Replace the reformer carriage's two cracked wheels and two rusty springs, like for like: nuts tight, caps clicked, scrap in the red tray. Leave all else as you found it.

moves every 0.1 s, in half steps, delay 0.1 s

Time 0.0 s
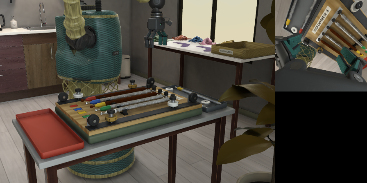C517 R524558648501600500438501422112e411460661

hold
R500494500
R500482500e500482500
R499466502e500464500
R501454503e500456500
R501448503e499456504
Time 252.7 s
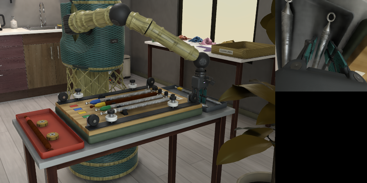C517 R582632633500600500418500443032e477517644

hold
hold
hold
R500480500e494490497
R500456500e488478495
R500426500e486462497
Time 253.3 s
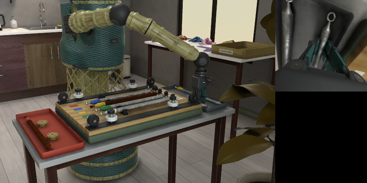C517 R582631633500600500418500443021e476516644

R500406500e484448500
R500396502e484444502
R498394502502500502500e484446502
R486402503502494502500e472446497
R470418503502484502500
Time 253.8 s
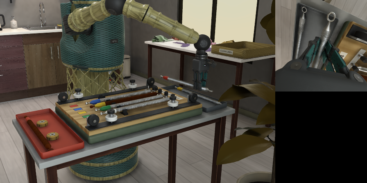C517 R582607633500600499418500443021e471502644

R451448507502474502500
R437478510502468502500
R431496511502466502500e437484468
R431498509504466502500e437490468
R429498509504464502500e438488472
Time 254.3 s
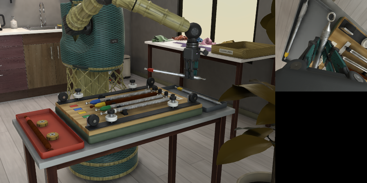C517 R568595635501600498435499424021e457490639

R429498511502464502500e440488474
R428498513502464502500
R431498511504464504500
R431500509504466504500
R431498511502466502500e438498480
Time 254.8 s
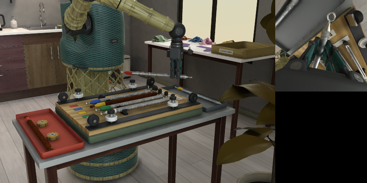C517 R548595638501600499466500406021e439486632

R429496511502464502500e435498482
R429498511502464504500e439498484
R431498511502466504500e441496486
R431498511502466504500e437500486
R429498511500464502500
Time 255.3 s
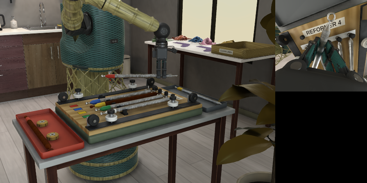C517 R529595640501600500500500400021e421485627

R429498511500464502500
R431498511500466504500
R431500511502466504500e438506492
R433502512502466504500e436510492
R435512510500466502500e446512495
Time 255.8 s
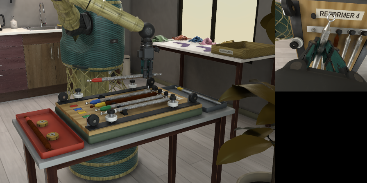C517 R509595643501600500535500406021e402486624

R451540507500474502500e469522491
R469564507500486504500e495532487
R486564503
R496546502
R500520502498500502500
